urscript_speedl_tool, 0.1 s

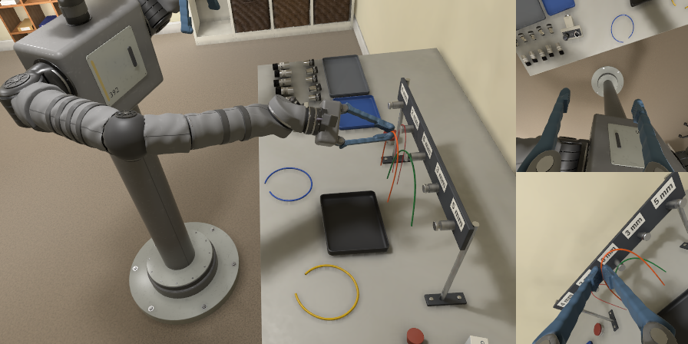R 232 644 724, 97 23 -6, -20 60 -78, 2. L -204 477 1055, 0 100 0, -44 0 -90, 124. Camera 1752, -8 71 70, 99 11 0

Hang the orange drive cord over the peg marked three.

speedl(in_tool([0.169, 0.126, 0.024, -0.04, 0.03, 0.01]), a=5) # right
rq_move(255) # right
speedl(in_tool([0.000, 0.000, 0.000, 0.00, 0.00, 0.00]), a=5) # left
rq_move(0) # left
